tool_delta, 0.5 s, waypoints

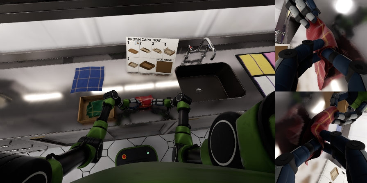R 117 866 377, -90 39 18, -40 -91 -5, 0, tips 0 -7 146, 12 6 148, -12 7 147. L 13 869 370, 91 37 20, -22 82 -53, 0, tips 0 8 146, 12 -4 148, -12 -3 147. Base. Camera 928, 0 88 48, 100 0 0

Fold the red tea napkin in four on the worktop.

R523487499510502486500t500510496i500490496m500491496 L514521504491497535501t500490496i500510496m500507497 B500500500
